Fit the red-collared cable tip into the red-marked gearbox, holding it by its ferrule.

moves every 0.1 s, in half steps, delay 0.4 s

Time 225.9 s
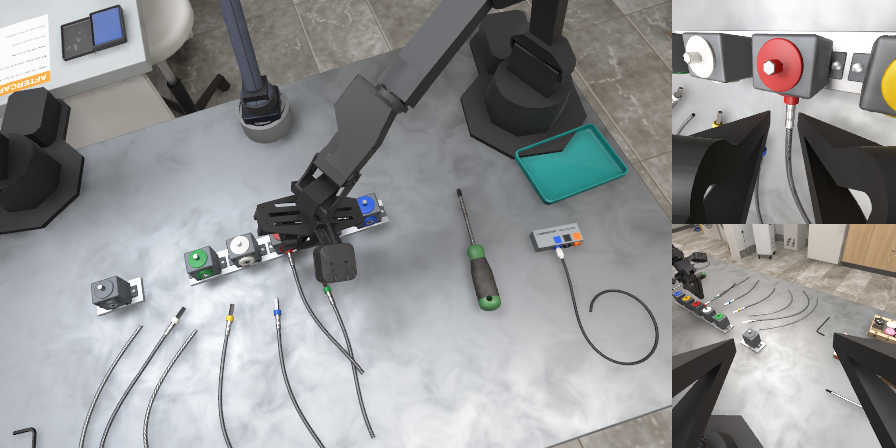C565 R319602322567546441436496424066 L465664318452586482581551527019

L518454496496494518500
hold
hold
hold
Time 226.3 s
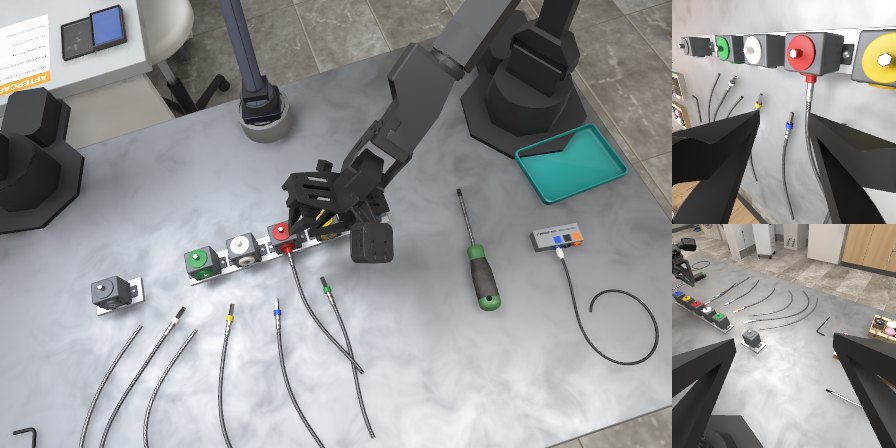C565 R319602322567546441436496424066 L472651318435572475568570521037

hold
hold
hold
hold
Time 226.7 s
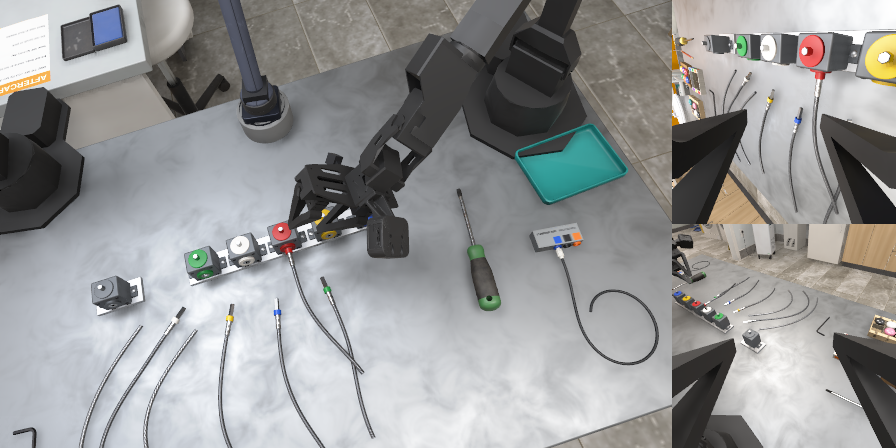C565 R319602322567546441436496424066 L474648318431567473564574523050

hold
hold
hold
hold
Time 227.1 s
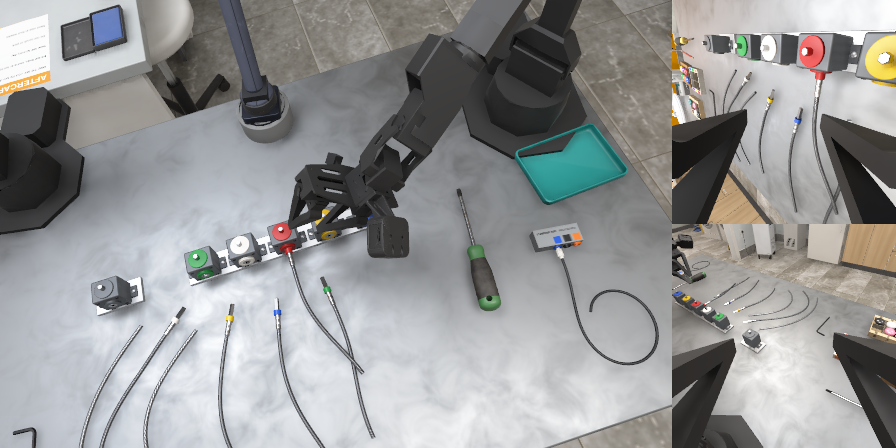C565 R319602322567546441436496424066 L474648318431567473563574523050

hold
hold
hold
hold
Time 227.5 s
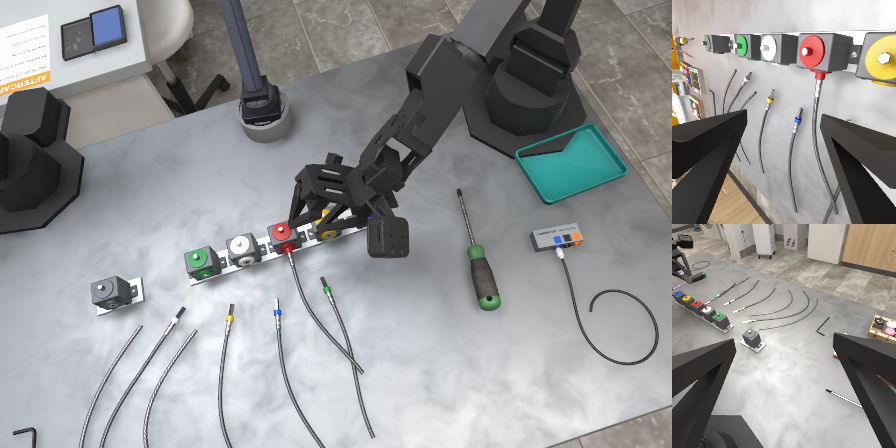C565 R319602322567546441436496424066 L474648318431567473563574523050

done
